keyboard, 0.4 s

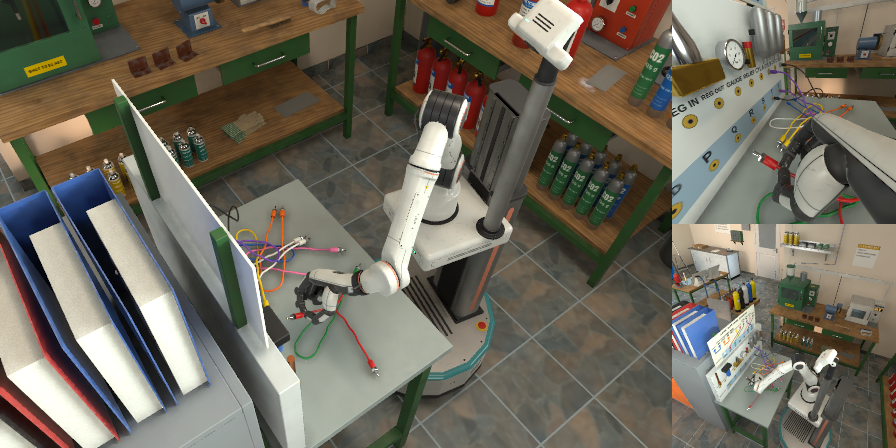R -68 1300 757, -48 79 -39, -61 2 80, 0, tips 24 55 154, 27 73 156, 9 64 89, -14 61 79, -31 59 72. Base. Camera 1409, 1 77 64, 100 -1 0

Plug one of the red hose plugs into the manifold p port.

> a33 f36 s37 i1 e3
